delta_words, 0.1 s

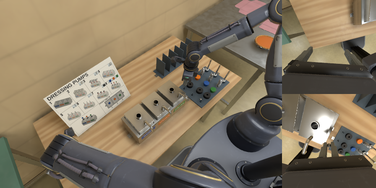R 216 713 543, 0 100 0, 33 0 94, 12. L -207 602 90, 0 100 0, 94 0 34, 110. Base. Camera 906, -4 83 55, 100 5 0

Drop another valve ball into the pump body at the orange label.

R left 59 up 5 near 34 cw 13 close 12 L right 0 B500500500
